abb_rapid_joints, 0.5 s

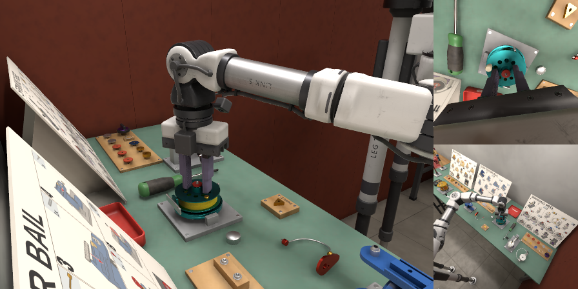R joints -14 100 83 94 79 96 80, 679 -298 68, 0 0 -100, -32 95 0, 31. Torso joints 495. Base. Camera 1056 113 377, -67 -64 -38, -68 73 -2
MoveAbsJ [-13.8,100.2,82.7,94.1,79.4,96.4,80.1], vmax, fine, tool0;
g_MoveTo 31.1;
Set_torso [495.3];
Set_base [0.0,0.0,0.0];

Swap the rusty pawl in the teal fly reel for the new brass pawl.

MoveAbsJ [-13.7,101.2,81.7,93.4,78.4,97.3,80.3], vmax, fine, tool0;
g_MoveTo 12.1;
Set_base [-0.1,0.3,0.0];
